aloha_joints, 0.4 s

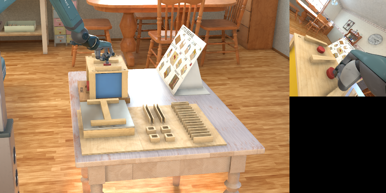R joints 52 49 100 -24 0, 478 -518 188, 19 -25 -95, 58 -75 32, 0, tips 21 44 80, 17 47 124, 6 43 74. Torso joints 717. Base. Camera -1505 -318 804, 91 -18 -37, -18 -98 2
[0.914, 0.860, 1.743, -0.425, 0.000, 0.00, 0.021, 0.044, 0.080, 0.017, 0.047, 0.124, 0.006, 0.043, 0.074, 0.717, 0.000, 0.000, 0.000]

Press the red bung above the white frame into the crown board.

[0.918, 0.879, 1.727, -0.398, -0.007, 0.00, 0.022, 0.044, 0.081, 0.017, 0.047, 0.125, 0.007, 0.043, 0.074, 0.715, 0.000, 0.000, 0.000]
